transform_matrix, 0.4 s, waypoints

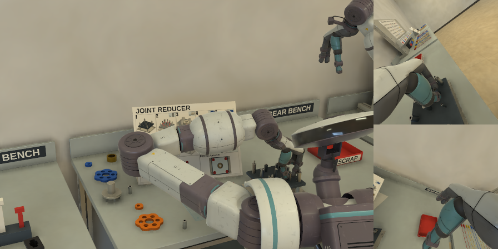R 720 -221 459, 0 0 -100, 100 0 0, 119, tips 21 -13 152, 30 130 154, 6 130 155. L 560 -42 89, 5 -4 -100, -36 93 -5, 1, tips 21 -44 153, 24 -75 154, 9 -56 80. Base. Camera -960 575 959, 91 -14 -39, -14 -99 2
right matrix: 0.000 1.000 0.003 0.720 1.000 0.000 -0.002 -0.221 -0.002 0.003 -1.000 0.459; gripper: 0.119; thumb: 0.021 -0.013 0.152; index: 0.030 0.130 0.154; middle: 0.006 0.130 0.155
left matrix: -0.933 -0.357 0.045 0.560 -0.359 0.933 -0.039 -0.042 -0.028 -0.052 -0.998 0.089; gripper: 0.001; thumb: 0.021 -0.044 0.153; index: 0.024 -0.075 0.154; middle: 0.009 -0.056 0.080
base: 0.000 0.000 0.000

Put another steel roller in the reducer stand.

right matrix: 0.000 1.000 0.004 0.720 1.000 0.000 -0.001 -0.221 -0.001 0.004 -1.000 0.459
left matrix: -0.937 -0.346 0.042 0.560 -0.348 0.937 -0.041 -0.042 -0.025 -0.053 -0.998 0.099; gripper: 0.008; thumb: 0.021 -0.038 0.153; index: 0.023 -0.080 0.154; middle: 0.009 -0.056 0.082
